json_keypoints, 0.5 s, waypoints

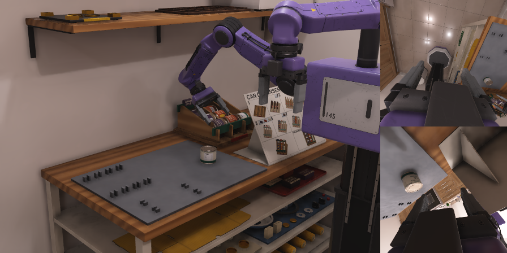R 102 -572 1049, -3 76 -65, -89 28 37, 82. L 489 -17 1289, 0 0 -100, 0 -100 0, 94. Base. Camera 1450 620 1599, -67 -67 -31, -71 70 1
{"right": {"points": [105.5, -663.2, 1126.6, 147.1, -585.9, 1030.1, 56.5, -557.3, 1068.2]}, "left": {"points": [488.5, -17.1, 1408.6, 488.5, -74.1, 1288.6, 488.5, 39.9, 1288.6]}, "base": [0.0, 0.0, 0.000]}

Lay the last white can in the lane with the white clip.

{"right": {"points": [183.6, -644.4, 1043.6, 247.1, -540.0, 997.9, 145.6, -527.5, 999.9]}, "left": {"points": [489.2, -17.2, 1408.4, 489.1, -74.1, 1288.4, 489.0, 39.9, 1288.4]}, "base": [-0.3, 0.0, 0.001]}
